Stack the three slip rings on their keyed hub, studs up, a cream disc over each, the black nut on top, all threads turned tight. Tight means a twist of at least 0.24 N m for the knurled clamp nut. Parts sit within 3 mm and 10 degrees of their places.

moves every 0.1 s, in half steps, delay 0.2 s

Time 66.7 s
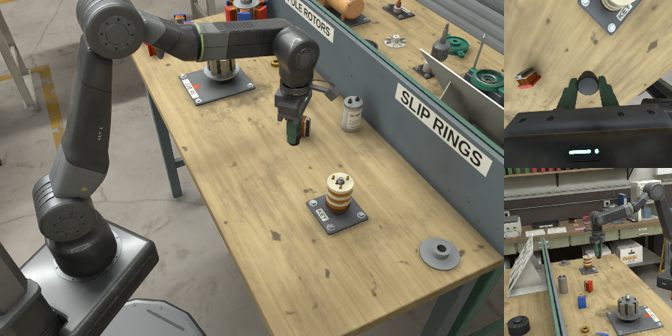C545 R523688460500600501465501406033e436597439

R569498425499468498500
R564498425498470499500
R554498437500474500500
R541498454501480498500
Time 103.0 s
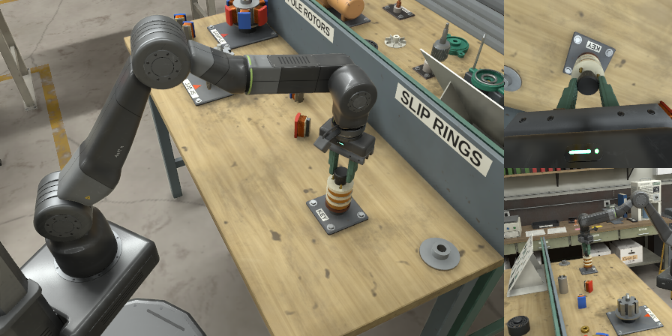C545 R546695435500600500429500571033e457609432

R496498501498606499500
R496498501498606499500
R496498501498604499500
R496498501498604499500
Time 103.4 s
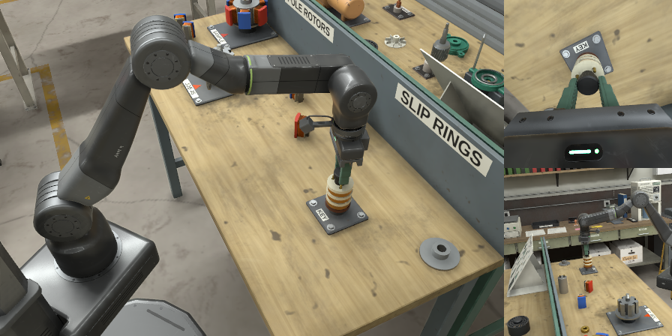C545 R546695435500600500502500600033e457609432

R496498501498606499500
R496498501498606499500
R496498501498604499500
R495498503500604500500
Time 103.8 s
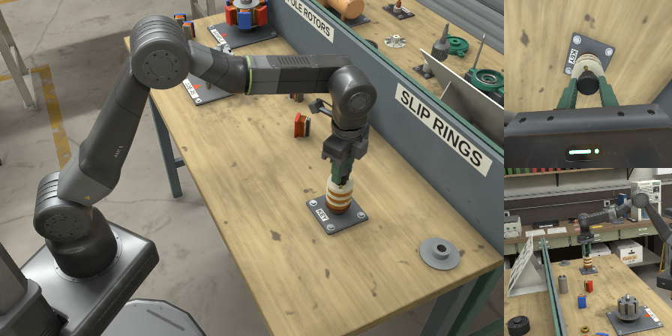C545 R546695435500600500573500568033e457608432

R495498503500606500500
R495498503500606500500
R497498503500604500500
R498498501500602500500
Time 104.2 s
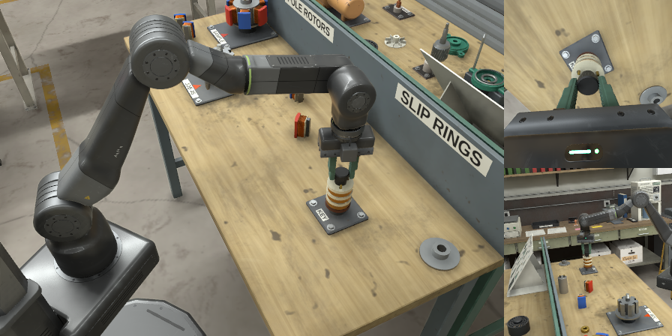C545 R546695435500600500600500494033e457608432

R498498501500592500500
R498498501500578500500
R498498501500560500500
R498498501500544500500
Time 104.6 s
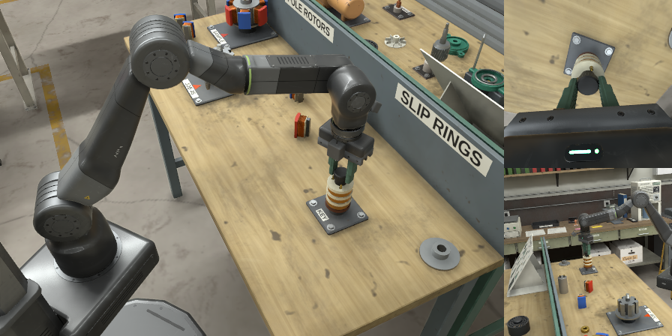C545 R546695435500600500568500427033e457608432

R498498501500526500500
hold
hold
R498498501500500500515
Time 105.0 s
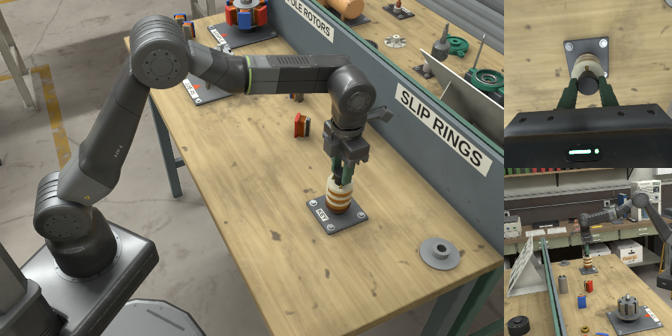C545 R546695435500600500539500408033e457608432

hold
hold
R498498501500498500500
hold
hold
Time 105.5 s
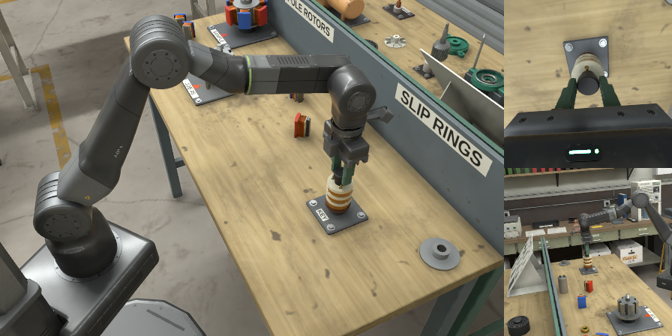C545 R546695435500600500538500408047e457608432

R498498499500496500500
R498498499500474500500
R496498499500450500500
R496498499500430500500
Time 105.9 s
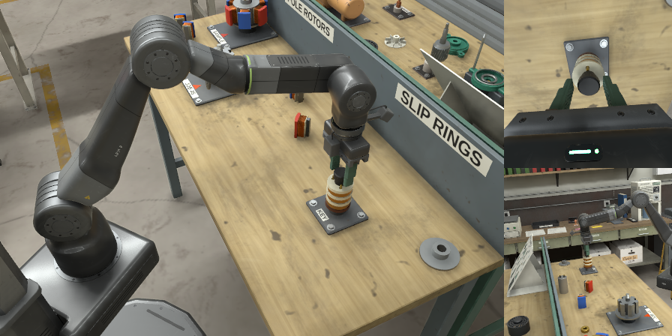C545 R546695435500600500542500409048e457609432

R496498499500416500500
R498498499500410500500
R498498499500410500500
R498498499500410500500
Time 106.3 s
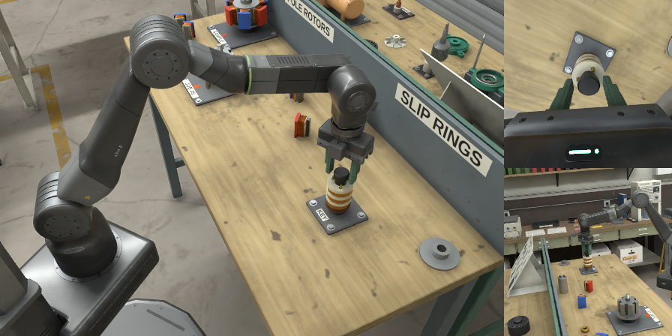C545 R546695435500600499584500446048e457608432

R496498499500412500500
R496498499500422500500
R498498499500438500500
R498498499500466500500
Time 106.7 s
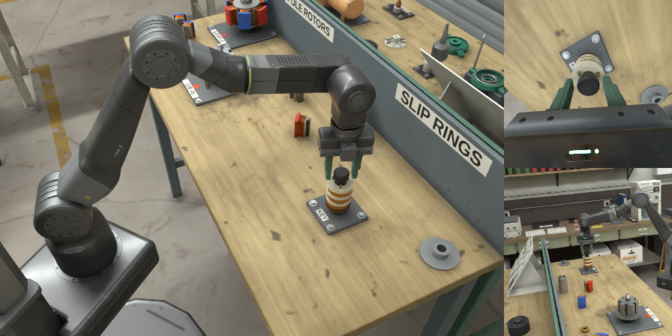C545 R546695435500600499599500510048e457608432

hold
hold
R498498499500500500477
hold
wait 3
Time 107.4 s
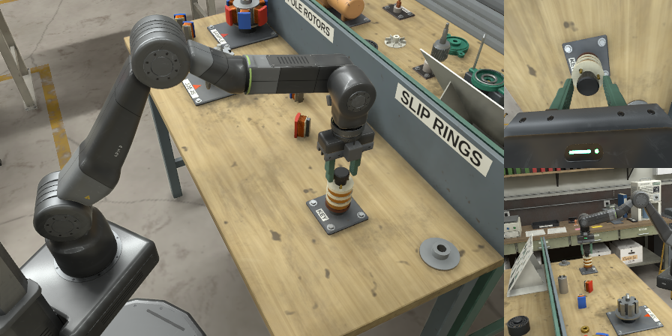C545 R546695435500600499595500532048e457609432

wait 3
R496498499500500500490
hold
R494498500
hold
hold
R494498500500526500500
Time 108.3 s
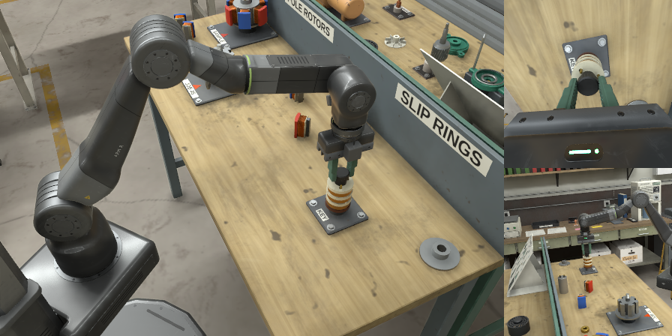C545 R546695435500600499595500532033e457608432

R494498500500552500500
R494498500500572500500
R494498500500584500500
R494498500500578500500
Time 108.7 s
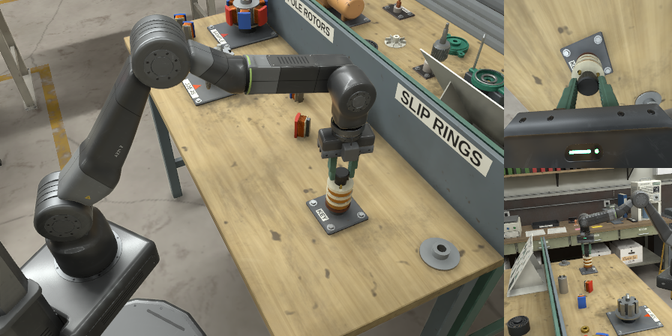C545 R546695435500600499600500507033e457608432

R494498500500562500500
R494498500500538500500
hold
hold
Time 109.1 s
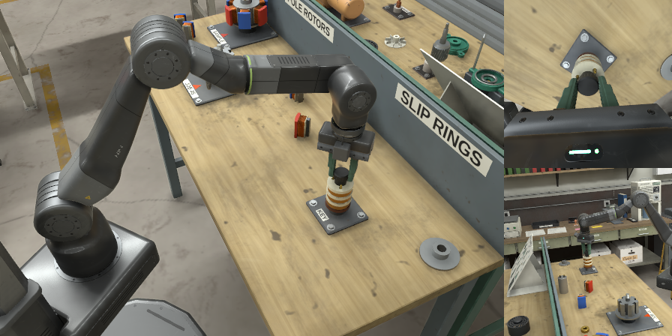C545 R546695435500600499591500458033e457608432

R494498500500504500540
R494498500500504500540
R494498500500504500540
R494498500500504500540
R494498500500504500540
R492498500500504500540
R494496500500504500538
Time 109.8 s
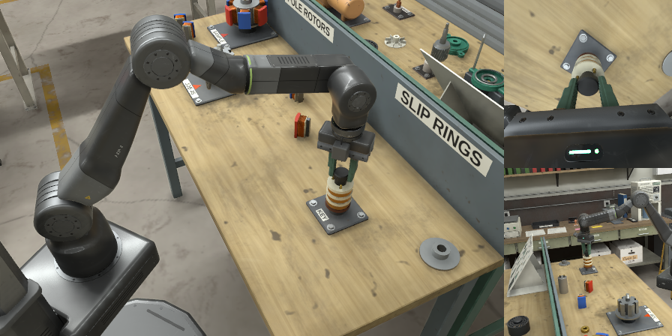C545 R546695435500600499590500456033e457608432

hold
R499496498
R499480498
R496458499501500498500
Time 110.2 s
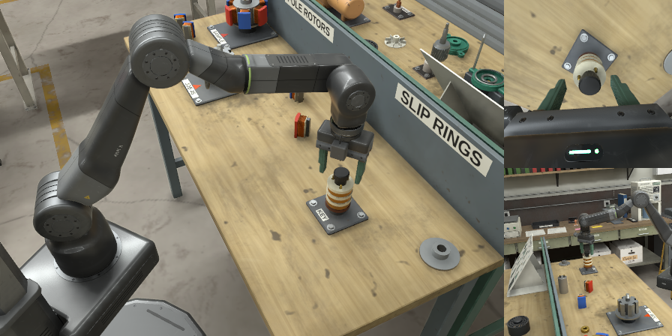C545 R545695435500600499589500454074e457608432

R486440498502500488500
R476430497504500480500
R466436496504500472500
R464450495503500468500
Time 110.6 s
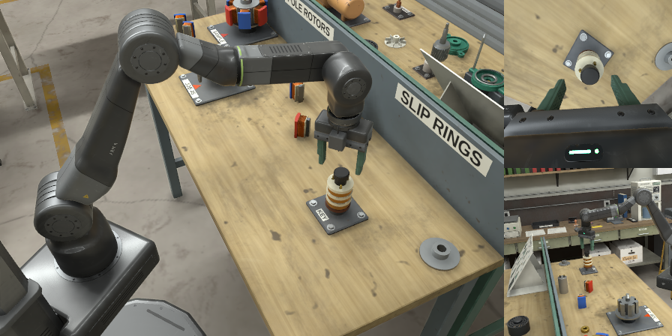C545 R544685435506600500589495454074e452605431

R462452495503500468500
R464452495503500468500
R474454496503500476500
R482458499502500486500
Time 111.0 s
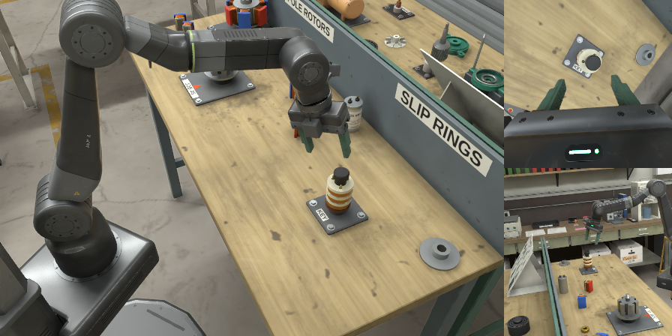C545 R536673434529596503585476453074e433594427

R492476500500500492500
hold
hold
hold
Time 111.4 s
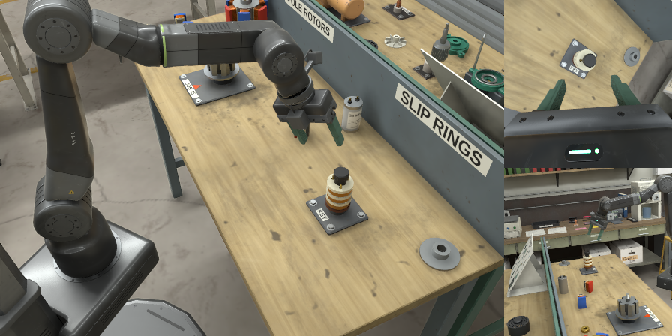C545 R533667433539592504582467453074e421589425

hold
R498498501
hold
hold
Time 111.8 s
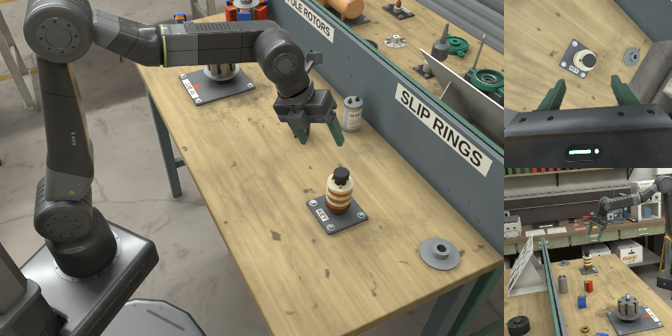C545 R533667434539592504582467453074e421589425

hold
hold
hold
hold
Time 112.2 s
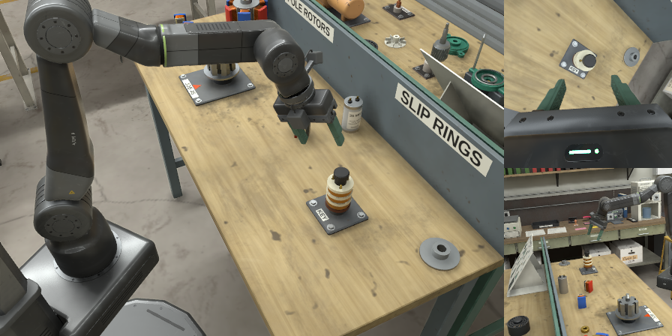C545 R533667434539592504582467453074e421589425

done
